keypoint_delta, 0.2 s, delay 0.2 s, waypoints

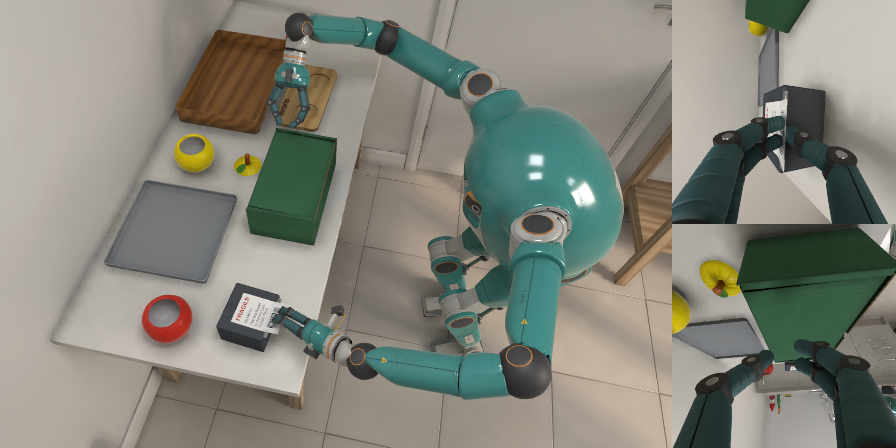R -99 997 1011, -13 76 -64, 97 -2 -23, 22, tips 0 -20 146, 12 19 147, -12 19 147. L -86 1104 493, -75 38 54, 38 92 -12, 0, tips 0 7 145, 12 -7 146, -12 -8 147. Base. Camera 1968, 3 82 57, 100 -3 0

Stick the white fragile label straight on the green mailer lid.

R499500501507500497498500500t500500500i500500500m500500500 L500491500500500500500500500t500493497i500505498m500507498 B500500500
